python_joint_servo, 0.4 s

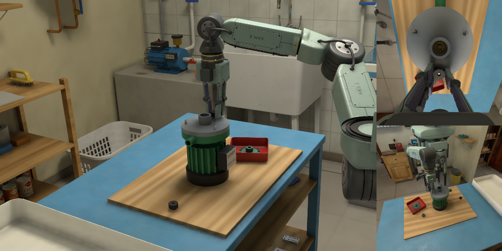R joints 76 116 -81 83 -65 101 108, 689 -259 206, 0 0 -100, 99 -10 0, 24. Torso joints 582. Base. Camera 170 943 676, 42 -83 -37, -90 -43 -6
arm.servo_j([1.319, 2.029, -1.407, 1.446, -1.128, 1.771, 1.884])
arm.gripper.move(0.024)
torso.move(0.582)
base.move(0.000, 0.000, 0.000)

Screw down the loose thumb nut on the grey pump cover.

arm.servo_j([1.318, 2.033, -1.412, 1.444, -1.124, 1.770, 2.433])
arm.gripper.move(0.035)
